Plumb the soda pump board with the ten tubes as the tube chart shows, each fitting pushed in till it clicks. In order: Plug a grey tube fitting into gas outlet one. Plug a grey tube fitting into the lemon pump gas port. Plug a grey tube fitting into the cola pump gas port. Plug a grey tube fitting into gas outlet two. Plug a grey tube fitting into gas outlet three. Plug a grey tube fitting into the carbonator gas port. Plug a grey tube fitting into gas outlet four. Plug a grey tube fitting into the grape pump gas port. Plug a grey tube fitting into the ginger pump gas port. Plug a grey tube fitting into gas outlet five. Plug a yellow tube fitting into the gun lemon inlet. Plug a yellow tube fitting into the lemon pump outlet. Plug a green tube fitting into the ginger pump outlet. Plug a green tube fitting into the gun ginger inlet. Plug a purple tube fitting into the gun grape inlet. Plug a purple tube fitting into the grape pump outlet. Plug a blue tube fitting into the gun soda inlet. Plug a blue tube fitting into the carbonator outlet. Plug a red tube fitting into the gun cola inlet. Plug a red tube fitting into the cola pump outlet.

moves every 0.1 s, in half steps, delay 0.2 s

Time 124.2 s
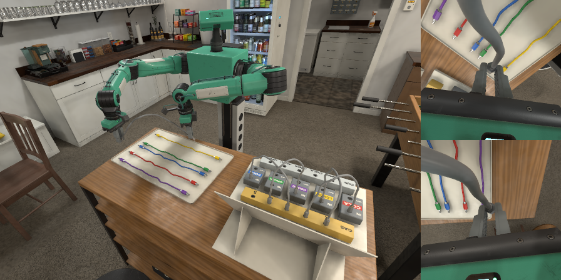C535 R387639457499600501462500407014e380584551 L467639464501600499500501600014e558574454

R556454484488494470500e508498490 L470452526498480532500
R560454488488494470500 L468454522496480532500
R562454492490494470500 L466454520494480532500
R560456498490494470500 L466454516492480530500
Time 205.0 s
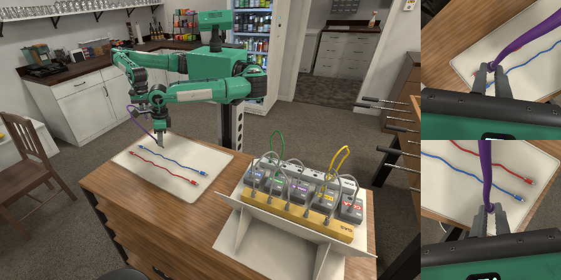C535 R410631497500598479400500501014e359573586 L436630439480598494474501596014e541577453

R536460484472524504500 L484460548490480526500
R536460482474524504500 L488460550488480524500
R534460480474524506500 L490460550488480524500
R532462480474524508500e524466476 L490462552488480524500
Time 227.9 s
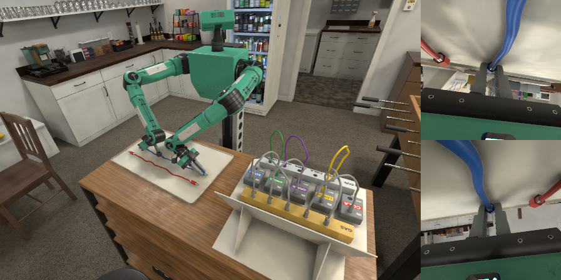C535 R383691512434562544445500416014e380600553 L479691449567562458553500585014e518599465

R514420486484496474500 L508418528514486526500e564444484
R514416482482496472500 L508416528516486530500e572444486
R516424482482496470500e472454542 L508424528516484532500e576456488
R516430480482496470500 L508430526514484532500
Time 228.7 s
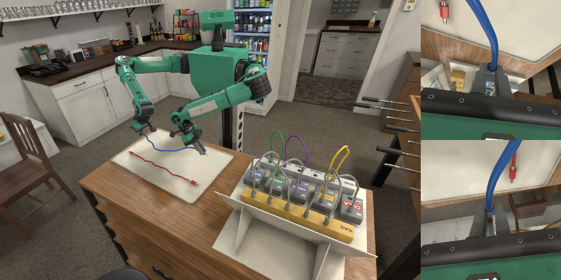C535 R388663504459588524450500414014e369583569 L482662458544588482537501593014e545581460

R528444482484496470500 L498444528510486532500e564486504
R528446482484498470500 L496444528508486532500e560488506
R530446480484496470500 L494446526508484534500e560492508
R532446480484496470500 L492448526508484534500
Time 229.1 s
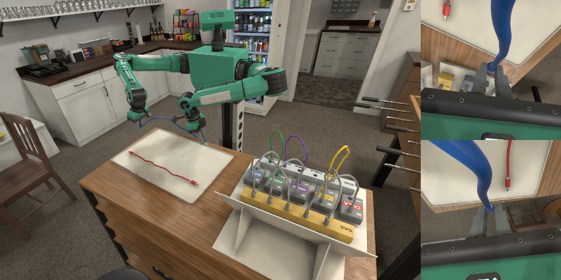C535 R394649499481598510453500412014e364580578 L482648464521597494525501597014e563577460

R534448480484496470500e492500516 L490448526506486534500
R536450482484496470500e492502514 L490448526504486534500
R538450484484496468500e492508512 L488448526504486534500
R538452484486496468500 L486450524504486534500
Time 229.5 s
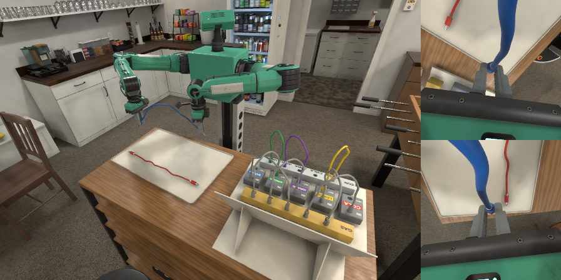C535 R400638495502600498455500411014e362580582 L480638469497600500514501599014e576576462

R538452484486496468500 L484452524502486534500
R540452484486496470500 L484452522502486534500
R542452486486496470500 L484452522500486534500
R542452488486496468500 L482450520500486534500
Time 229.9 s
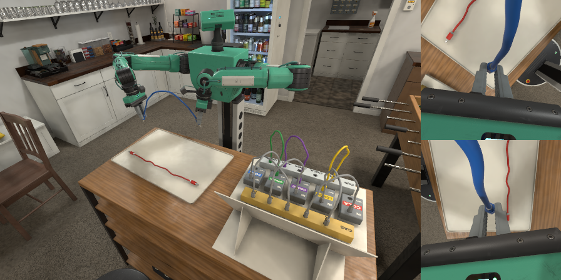C535 R408628491525596488458500409014e360583584 L477627474473596500504501600014e586577464

R542454488486496468500e496514504 L482452520498486534500
R538460490488496472500e498514500 L482458518498486530500
R536462492490496476500 L484462516498488526500
R528472496492498482500 L488470510498492520500
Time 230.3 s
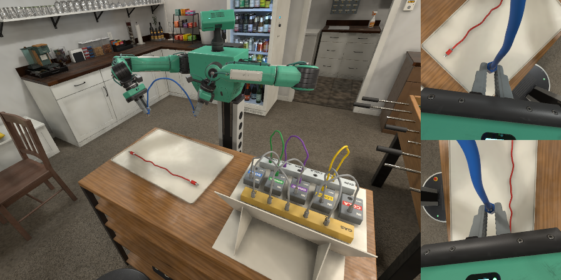C535 R417618487546587480460500408014e359586585 L473618478450587496493500600014e593578467

R520480498494498486500 L490480508498494514500
L494490506498498508500
hold
L502498502500500500500
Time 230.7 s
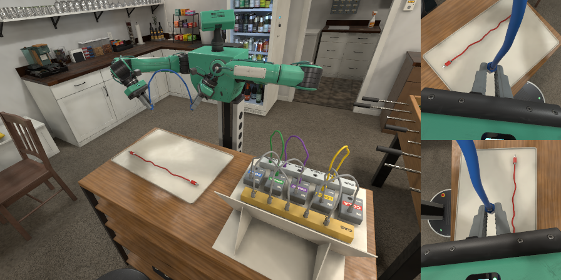C535 R422613486556579477462500407014e359588585 L471612479440579492487500599014e595579468

R502498502
hold
hold
B500502500
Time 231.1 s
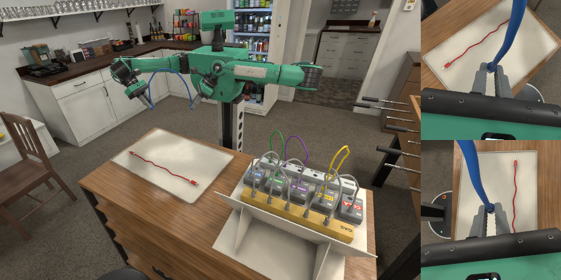C535 R422613486557579477462500407014e359588585 L471612479439579492487500599014e596579468

B498507500
B496515501
B495524501
B493533502
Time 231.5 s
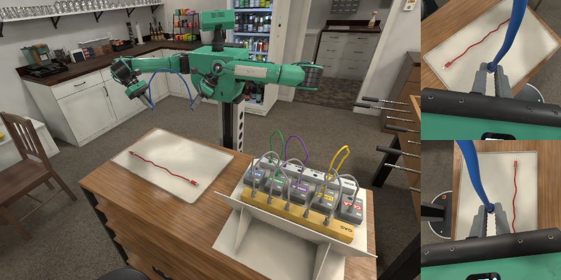C535 R424613485557579477462500407014e362588584 L473612479440579492487500599014e599579467

B491541502
B489547503
B488553503
B487558503
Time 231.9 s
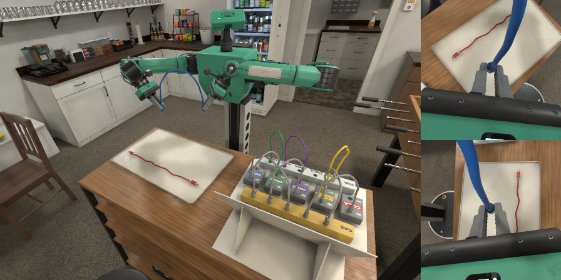C535 R442613479557579477463500407014e378588577 L490612473439579492486500599014e615579462

B487563503
B486566503
B485568504
B484570504
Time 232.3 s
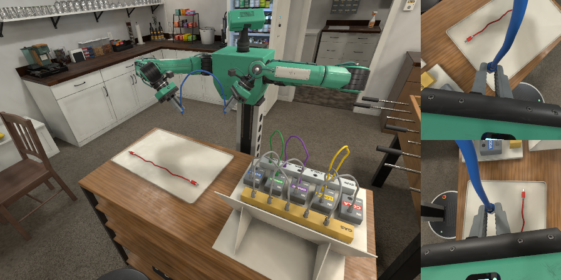C535 R468613469557579478464500407014e403588567 L517612463439579491485500599014e642579453

B484570504
B484570504
B485568504
B485566503
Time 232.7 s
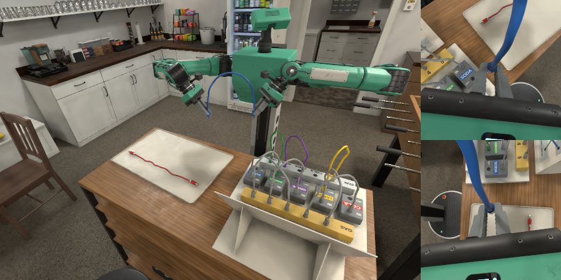C535 R499613459557579478465500406014e433588556 L548612453439579490484500599014e672579445

B486562503
B487557503
B489551503
B490544502
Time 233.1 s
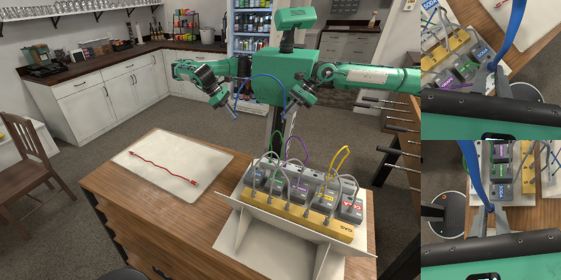C535 R526613449557579479466500406014e459588546 L575612444439579490483500599014e699579437

B492537502
B493530502
B495522501
B497513501
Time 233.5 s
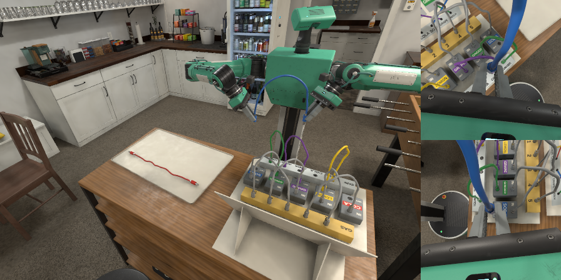C535 R543613444557579479466500406014e475588540 L592612439439579489483500598014e716579433

B499506500
hold
hold
hold
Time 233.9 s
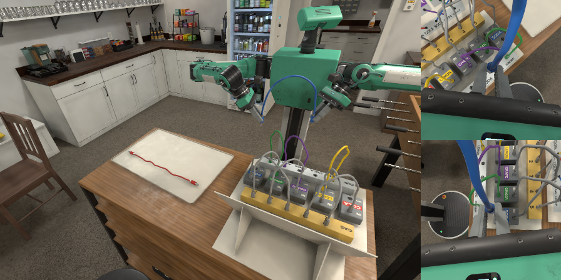C535 R546613443558579479466500406014e479588539 L595612438440579489483500598014e720578432

hold
hold
hold
hold
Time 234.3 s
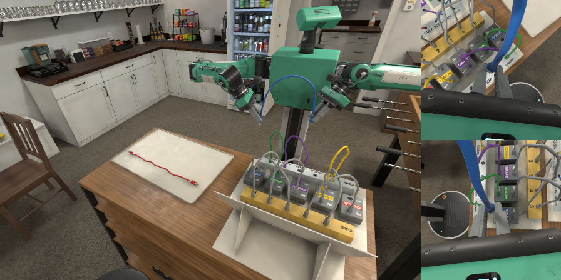C535 R546613443558579479466500406014e479588539 L595612438440579489482500598014e720579432

R500502502 L500502502
R500522502 L500522502
R500546502 L500546502
R498570502 L500570502
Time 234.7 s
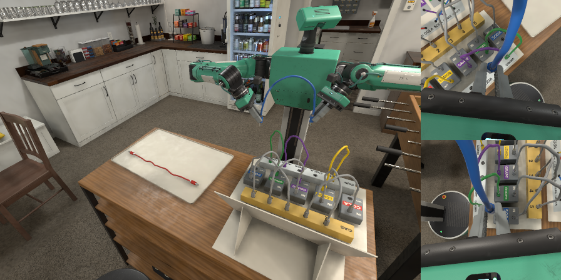C535 R546614443558579479466500406014e478589539 L595614438440579489483500598014e720579432

R498586500e496540502 L500586502
R500594500e498540500 L500594502
R500594502e498542500 L500594502e494538492
R500592502e500546500 L500594502e490532492
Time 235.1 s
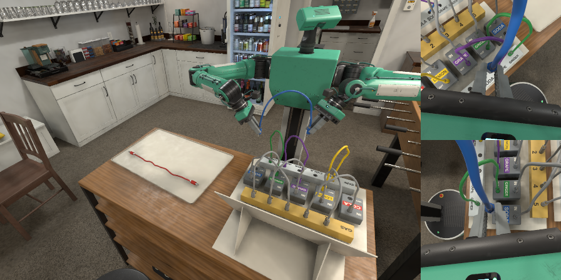C535 R546632442558579479466500406014e477597539 L595631438439579489483500598014e720587430

R498592502e502544498 L500594502
R498594502e504544496 L502596502
R498590502e504542498 L502592502
R500584504 L502584504
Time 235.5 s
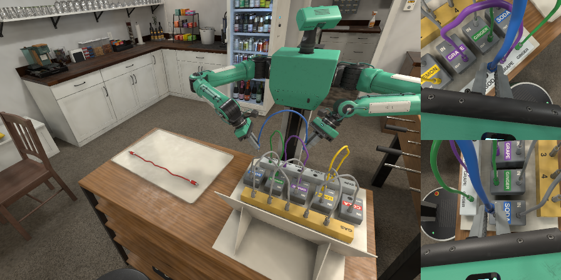C535 R546652442558579479466500406014e477606540 L594652438439579490483500598014e719595429

R500572504 L502572504
R502552502 L502554502
R502536502 L502538502
R500518502 L502518502
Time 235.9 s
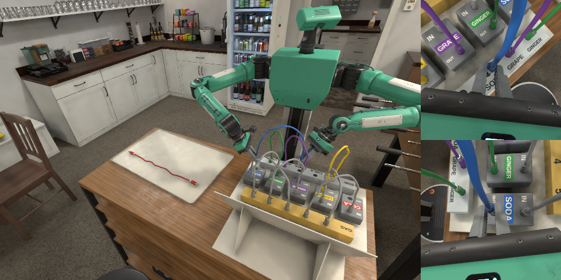C535 R546668442558579479466500406014e478614540 L595667438439579490482499598014e718603428

hold
hold
hold
R504504502 L500506502
R506510502 L500514500
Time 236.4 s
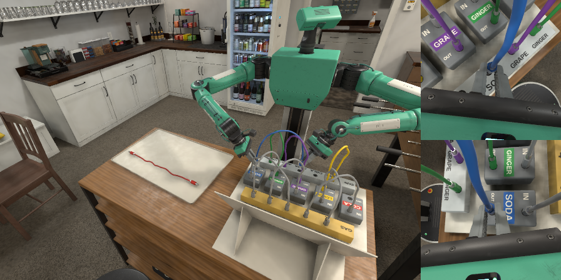C535 R545670442558579479466500406014e479615540 L595670438439579490482499598014e717605428

R504514504 L500518500
R500514502 L500516500
R500516502 L502518502498500498500
R500518502e504504494 L502520504
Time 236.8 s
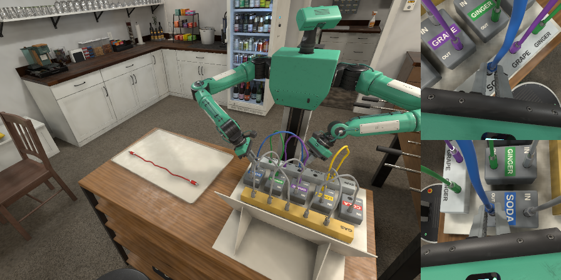C535 R546673442558579479466500406014e479617539 L595673437439579490482499598014e717607428

R500522504500500502500 L500522502500500498500
R502526502502500502500 L500526502
R502532502 L500530502502500496500
R502528502502500502500 L502528502
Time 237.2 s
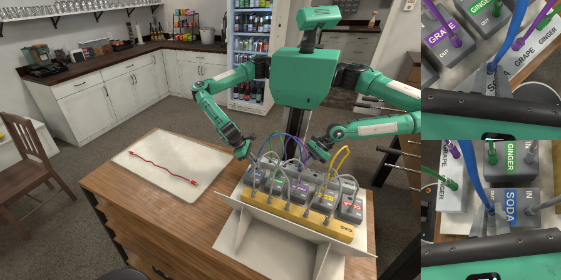C535 R546676442557579478466499406014e479618539 L595677438440579489482500598014e716609428

R502528504 L500528502
hold
R502518502504500502500
hold
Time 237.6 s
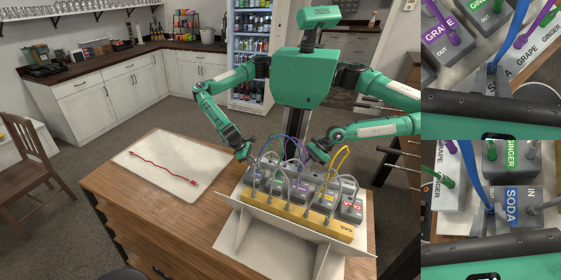C535 R546678442557579478466499406014e480619539 L595679438439579489482500598014e716610428

R502516502 L502516502
R502506502502500500500 L500506502502500496500
R502496502502500498500 L500496502500500500500e496492498
R502494502 L500494502
hold
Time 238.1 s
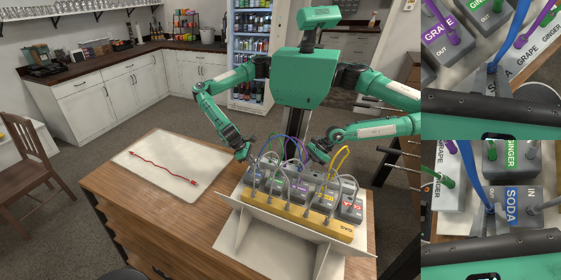C535 R546678442557579479466499406014e480619539 L595679438440579489483500598014e716609428

hold
R502494502498500498513 L500494502500500500513
hold
hold
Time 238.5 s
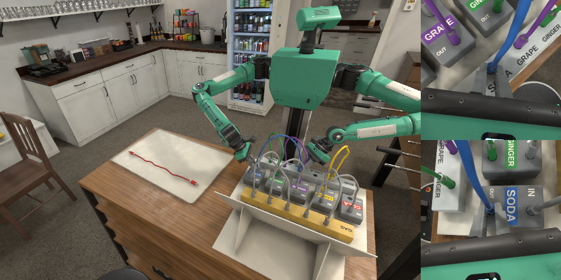C535 R546678442557579479466500406014e479619539 L595679438440579489483500598014e716608428

hold
R492492506 L510494504
R476480510 L524480506
R466458514 L534458510
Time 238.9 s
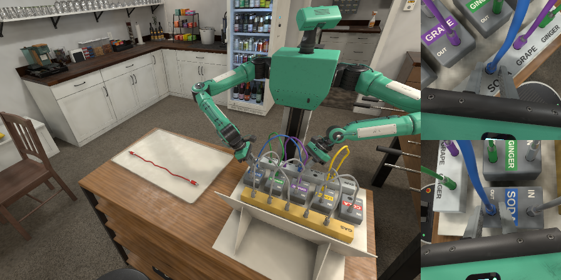C535 R546678442558579479466500406027e479619540 L595678438440579490483500598027e717608428

R464436516e486466518 L538434512
R470414514 L532414510
R482398508 L518400506
R492394506 L508392504500500500500
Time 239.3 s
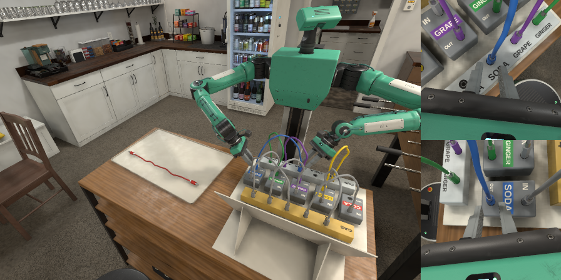C535 R539667444558579479466500406027e476612545 L602668439440579489483500598027e726601432

R496390504e498450498 L504388502e512452510
R496388504e500446496 L502386504e510450508
R498388504e502450494 L502386504e502458506
R498392504e504456492 L500390504e502462504
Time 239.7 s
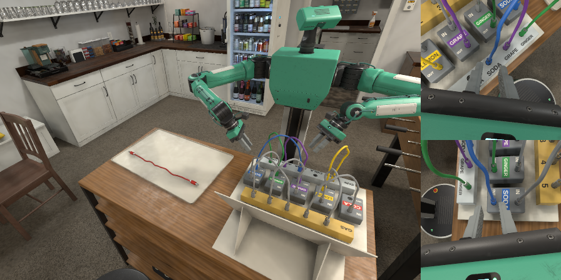C535 R537645445558579479466500406027e475602546 L604645439440579489483500598027e730592435

R498396502e506458490 L500396502e500460504
R498410502e506466490 L500408502500500502500
R500428502e506468492 L500426502
R502452502e506480490 L500452504
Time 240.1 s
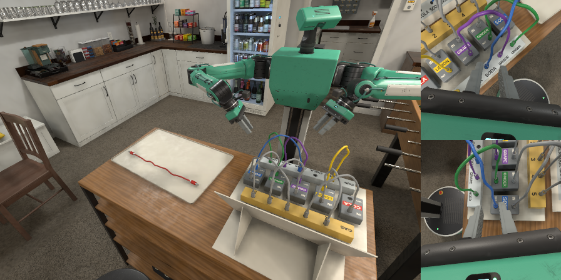C535 R536622446558579479466500406027e475593545 L604623439440579489483500598027e730583437

R502478502 L500478504
hold
hold
hold
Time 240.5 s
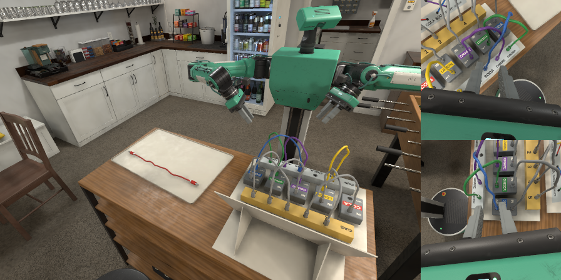C535 R537614446558579479466500406027e476590544 L605614440439579489482500598027e730581437

B501498500
B502493499
B504485499
B507476498
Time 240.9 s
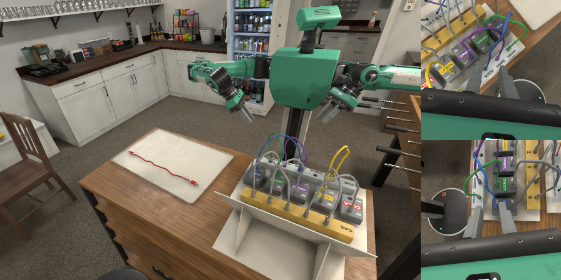C535 R536614446558579479466500406027e475590545 L604615440439579489482500598027e729581437

B509467497
L492498504 B511460496
B513454496
B515448495
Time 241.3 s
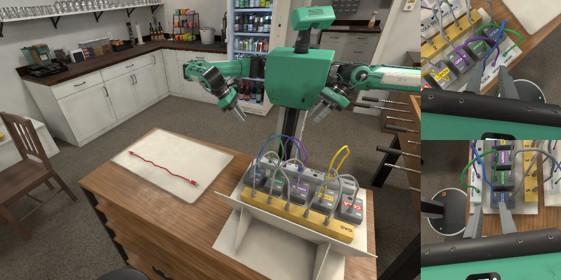C535 R524614449558579479466500406027e461590550 L592615443439579490483500599027e714581439

B516442495
B517438494
B518435494
B519432494
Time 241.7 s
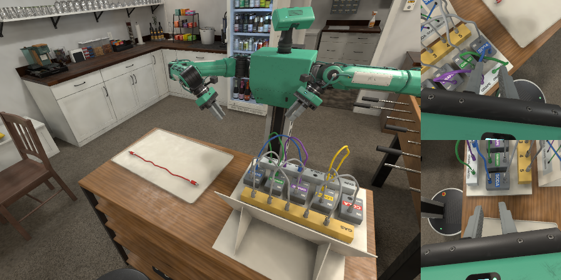C535 R500614456557579478464500407027e437590558 L567615449439579490485500599027e688581444

B520430494
B520430493
B519431493
B518433494
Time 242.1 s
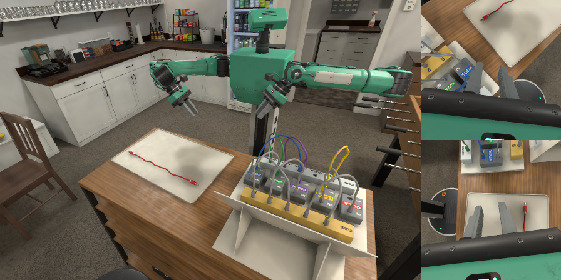C535 R468614466557579477463500407027e408590569 L536615458439579491486500599027e657581451

B518436494
B517439494
B515444495
B514450496
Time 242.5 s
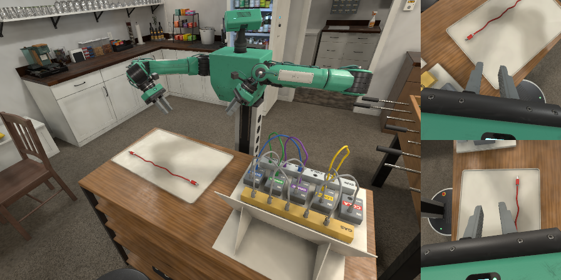C535 R438614477557579476461500408027e380590580 L505614467439579493488500599027e627581457

B512457496
B510463496
B508471497
B506479498
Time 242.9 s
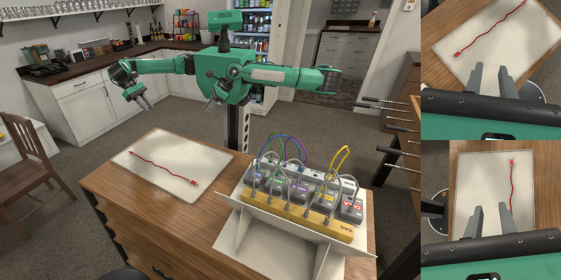C535 R416615485557579475460500409027e361590588 L483615474439579493490500599027e607581462

B504488499
hold
hold
hold
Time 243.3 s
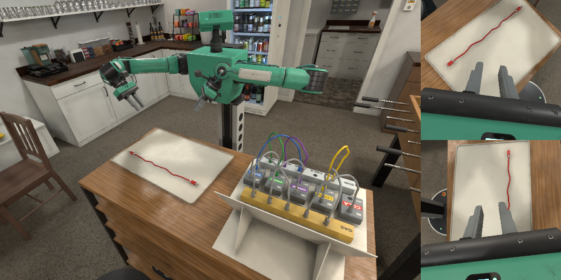C535 R407615488556579475459500409027e355590591 L474614477439579494490500600027e600581464

hold
hold
hold
hold
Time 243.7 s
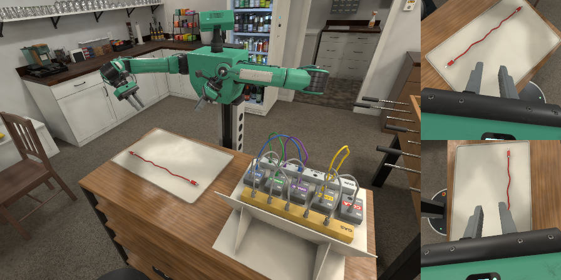C535 R408614487556579475459500409027e355590590 L476615476439579494490500600027e600581464

hold
R494508502504500508500 L502508496500504492500
R484520504506502516500 L502520490502508482500
R474532504510504524500 L502532482502510474500
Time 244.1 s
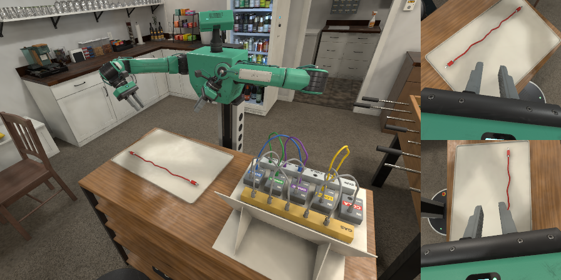C535 R408615487556579475459500409027e355590590 L475615476439579494490500600027e599581463

R470540504512504528500 L502540476502512470500
R468540506514504530500 L502542474502514466500
R470540506514504530500 L502542476500516466500
R470542508514504532500e512478478 L502542476498514466500
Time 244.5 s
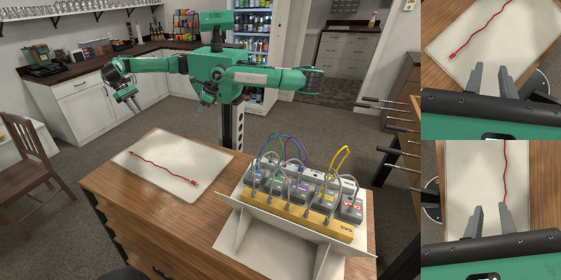C535 R402622488540589481457500410027e356587588 L475622471455589500499500600027e591580460

R470542508514502532500 L502542474498514466500
R472540508516502530500 L500542472496514466500e434488482
R472544508516504530503 L500542472496514466503e432488484
R472544508514504532500 L500542472496514466500e430492486
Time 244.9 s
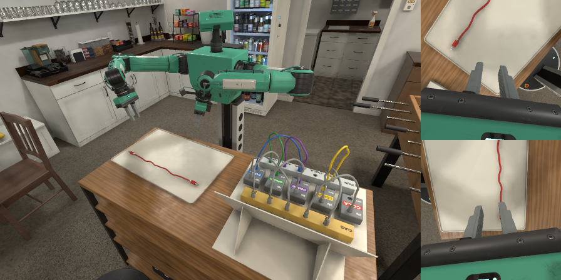C535 R396631489519598490455500411027e359583583 L476631465479598502510500600027e578578456

R472544510514504532500 L500544472494514468500e430498488
R474542510516504530500 L498544470492514468500
R474542510516504530500 L498544470492514468500
R476544510516504530500 L498544470492514466500
